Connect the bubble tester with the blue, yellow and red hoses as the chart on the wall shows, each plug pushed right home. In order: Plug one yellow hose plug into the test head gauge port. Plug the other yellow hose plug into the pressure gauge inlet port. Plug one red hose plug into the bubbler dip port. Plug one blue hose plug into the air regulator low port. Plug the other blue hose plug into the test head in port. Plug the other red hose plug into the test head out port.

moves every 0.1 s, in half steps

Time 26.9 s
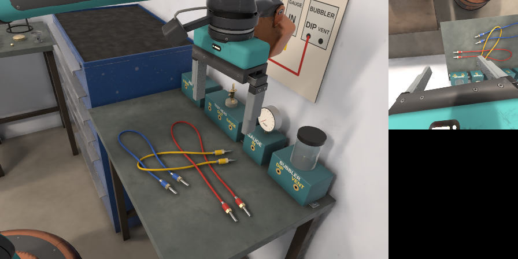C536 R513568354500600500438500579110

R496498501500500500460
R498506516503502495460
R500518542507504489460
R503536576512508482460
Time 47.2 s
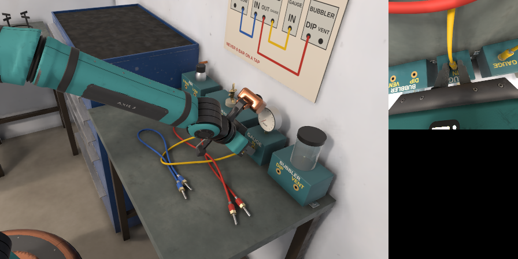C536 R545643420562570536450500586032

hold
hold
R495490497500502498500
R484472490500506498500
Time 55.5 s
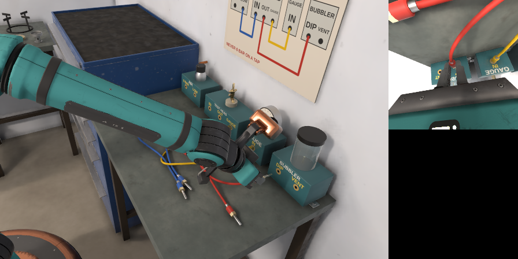C536 R548641390562572532454500589014

R525508517
R511500509500496498500
R500496502
hold
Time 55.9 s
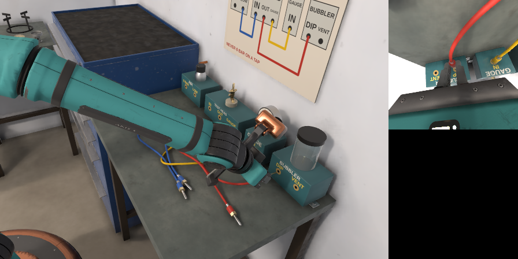C536 R551642392560572534450500587014

hold
hold
hold
hold
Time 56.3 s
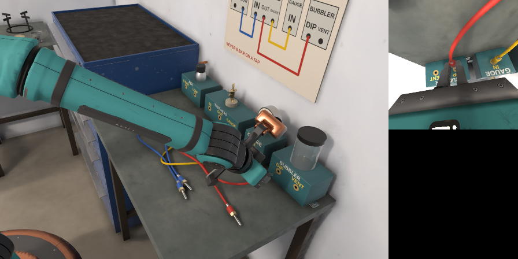C536 R551642392560572534450500587014

hold
hold
hold
R500498502
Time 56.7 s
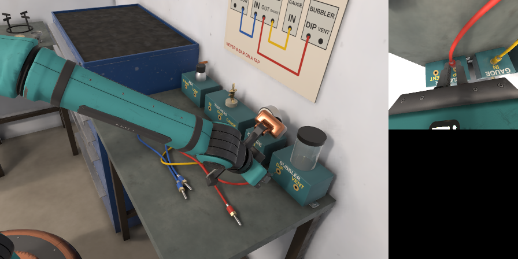C536 R551642392560572534450500587014

R505498503500500502500
R509498505
R511498507
R511498507
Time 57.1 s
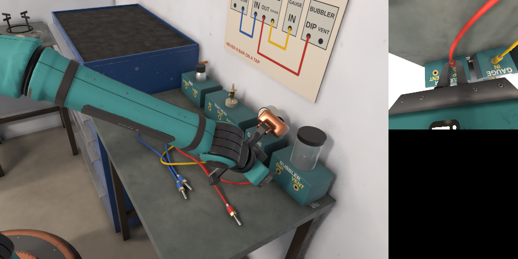C536 R553642392560572534450500587014

R509496509
R509496509
R513498508
R513498508
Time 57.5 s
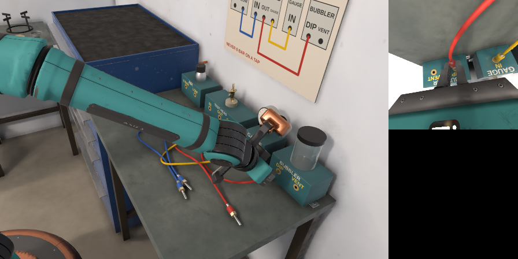C536 R555642394560572534450500587014

R511496507
R511496509500500498500
R513496508
R516496510
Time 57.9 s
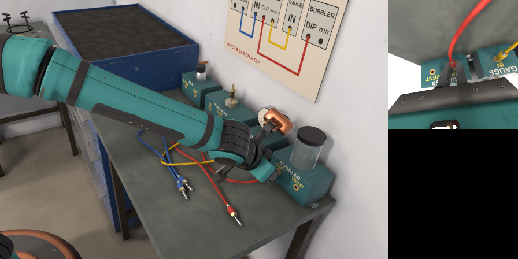C536 R556642395559573534450500587014

R513496508
R518496510
R518496512
R520496513
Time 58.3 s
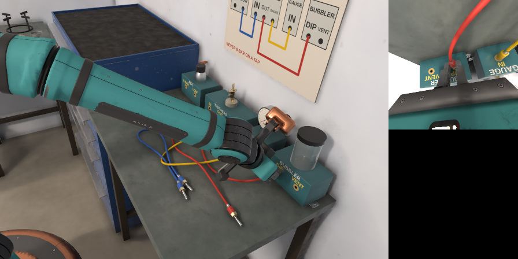C536 R558642396559573534450500587014

R520498511
R515498508
R511496507
hold
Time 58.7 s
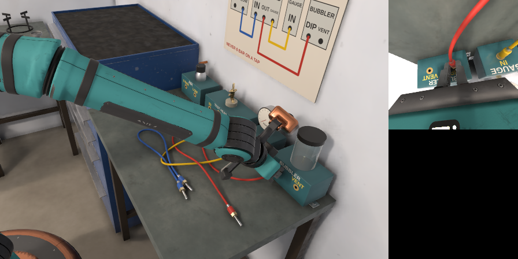C536 R560642396559573534450500587014

hold
hold
R502498502
R495498497
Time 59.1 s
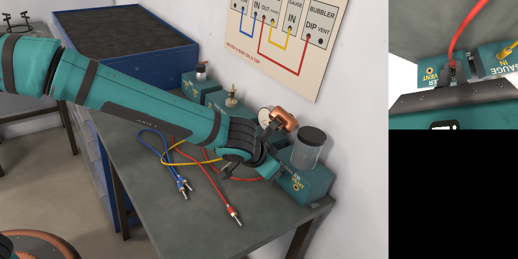C536 R560642396559573534450500587014

R494498497
hold
hold
hold
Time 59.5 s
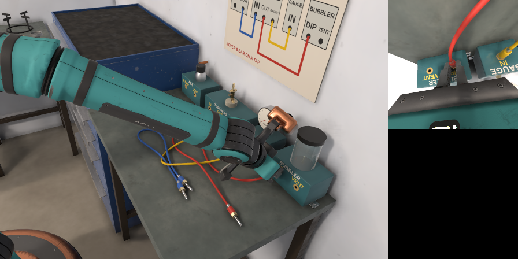C536 R560642396560572535450500587014

hold
hold
hold
hold
hold
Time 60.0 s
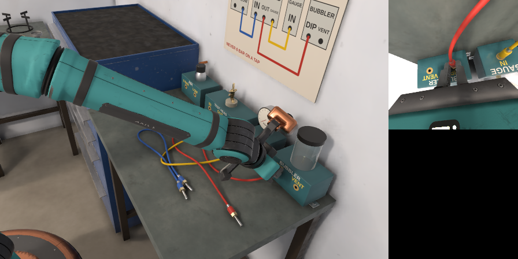C536 R560642396560572535450500587014

R498496500
hold
hold
hold
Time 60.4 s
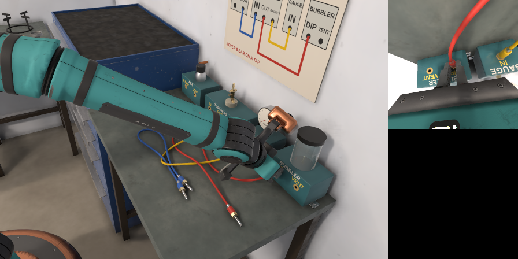C536 R560642397560572535450500587014

R498496500500500498519
hold
hold
R496498501500500500500
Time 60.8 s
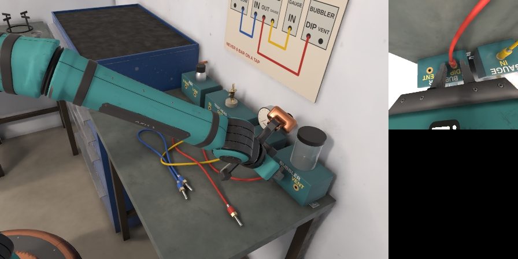C536 R560642396560572534450500587033

R496496499
R485478494500504500500
R470456486500508500500
R457444482500518500500
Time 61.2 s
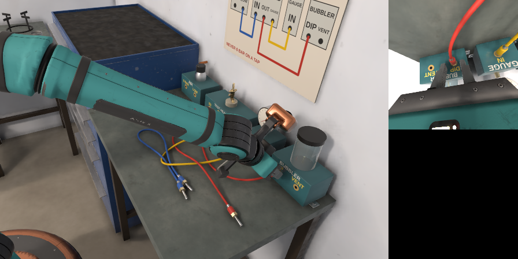C536 R557638395561572533452500588033

R451446483500530500500
R452458489500538500500
R454466492500542500500
R453476494500540500500
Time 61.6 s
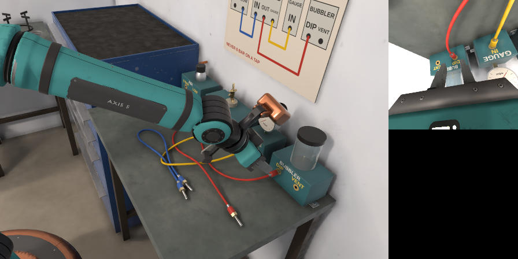C536 R550632393566572522469500595033

R453480496500540500500
R449484497500540500500
R447486499500540500500
R443490500500544500500
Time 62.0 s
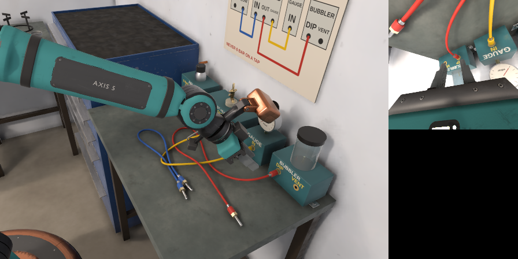C536 R541630393569572504494500600033

R437492499500548500500
R427498500498554500500
R421498499498560500500
R415502500500564500500
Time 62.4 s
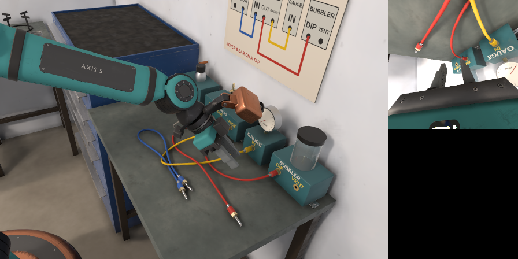C536 R530630393567573483525500597033

R413508500500564500500
R411514500500564500500
R411516502498564502500
R411520502500566502500
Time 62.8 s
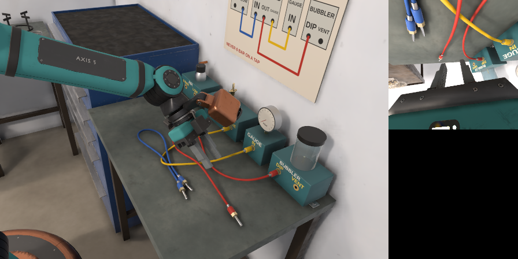C536 R515632393556572460558499581033

R409524503500566502500
R409526503500566502500
R410528505500566502500
R420526505501558504500
